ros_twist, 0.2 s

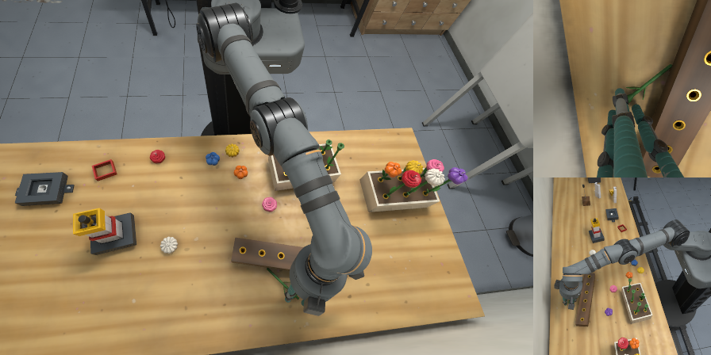R 780 105 33, 23 -7 -97, -73 -67 -12, 32. Base. Camera 764 -32 730, -40 12 -91, 10 99 9

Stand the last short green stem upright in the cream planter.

twist: {linear: {x: 0.005, y: 0.001, z: -0.045}, angular: {x: 0.00, y: 0.00, z: 0.00}}
gripper: {position: 0.032}
cmd_vel: {linear: {x: 0.000, y: 0.000}, angular: {z: 0.00}}
